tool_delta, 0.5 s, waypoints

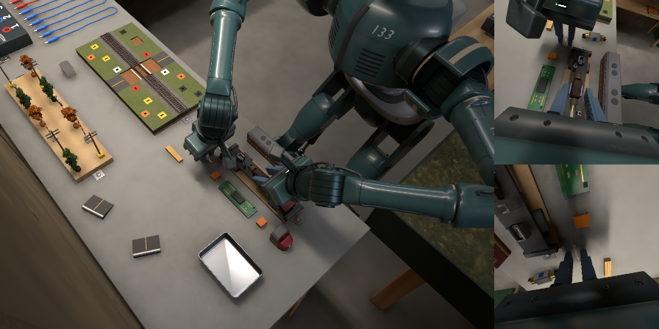R -73 775 520, -16 97 17, -73 0 -68, 15. L 67 742 442, -48 71 52, 74 0 67, 30. Camera 789, 3 84 54, 100 -4 0

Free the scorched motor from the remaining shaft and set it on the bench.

R508494466500513500515 L500499500
